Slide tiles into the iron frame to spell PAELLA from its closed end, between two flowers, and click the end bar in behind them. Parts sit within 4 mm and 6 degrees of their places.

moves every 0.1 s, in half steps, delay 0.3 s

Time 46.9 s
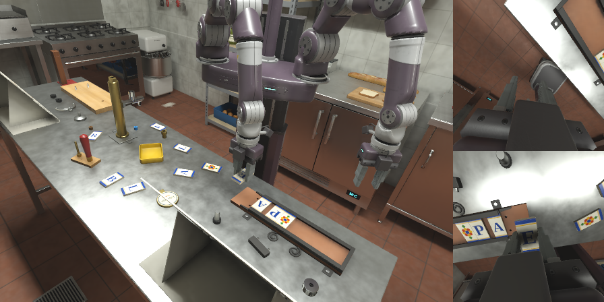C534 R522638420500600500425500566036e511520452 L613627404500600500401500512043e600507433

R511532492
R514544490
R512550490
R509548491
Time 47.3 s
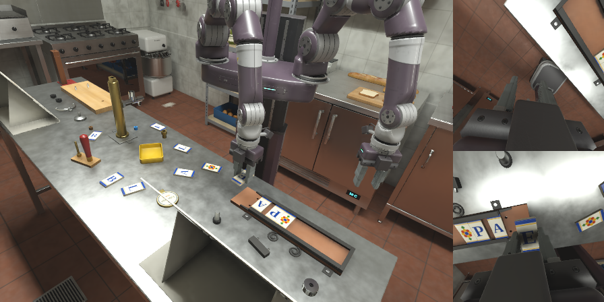C534 R523640420500600500425500566036e512522452 L613627404500600500401500512043e600507433

R507542497
R502534502
R499524504
R500514502498500500510
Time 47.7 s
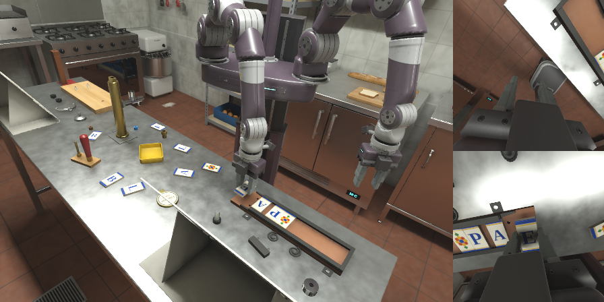C534 R525650417500600501425499566036e514532449 L613627404500600500401500512043e600507433

R500504502498500500507
R497500504500500500500
hold
R500498502
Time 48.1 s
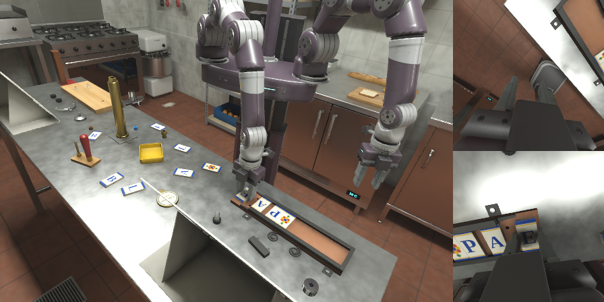C534 R526656417500600500425500566044e515537448 L613627404500600500401500512043e600507433

R505498497
R512498490
R526498480
R537496469
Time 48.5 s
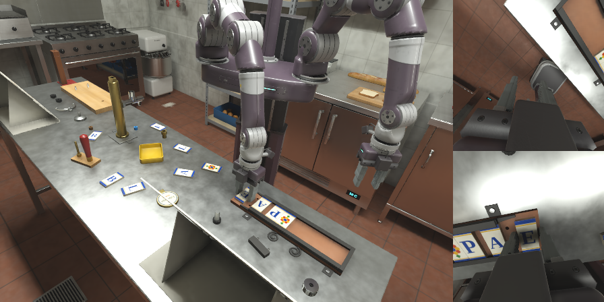C534 R526656417500600500425500566043e515538448 L613627404500600500401500512043e600507433

R542498464
R542498462
R533498471
R521498483
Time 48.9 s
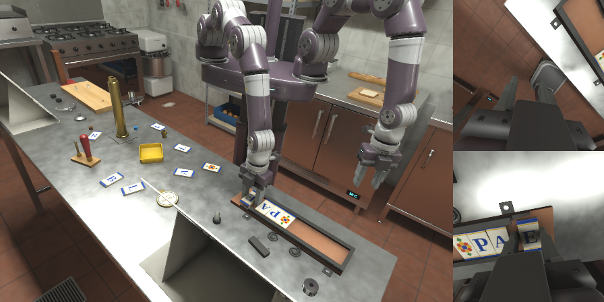C534 R533656411500600501425500566043e518542448 L613627404500600500401500512043e600507433

R509498493
hold
hold
R500490502
